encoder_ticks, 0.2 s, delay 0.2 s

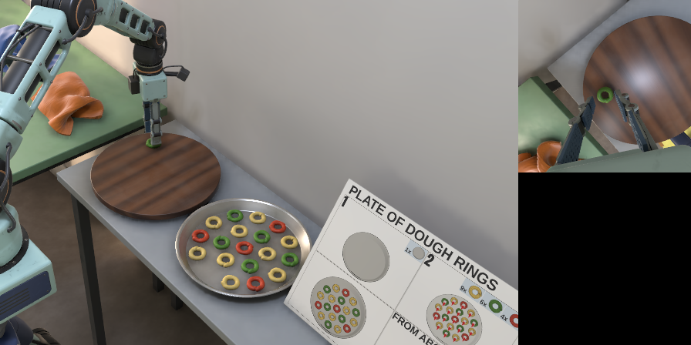R joints -27 59 -2 69 2 52 46, 591 269 70, 0 -1 -100, -36 -93 1, 46. Torso joints 367. Base. Camera -238 -874 1110, 57 52 -64, 71 -70 6
1742,2718,2026,2835,2067,2640,2573,46,367,0,0,2048

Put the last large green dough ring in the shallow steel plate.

1743,2730,2026,2841,2068,2622,2573,46,367,0,0,2048
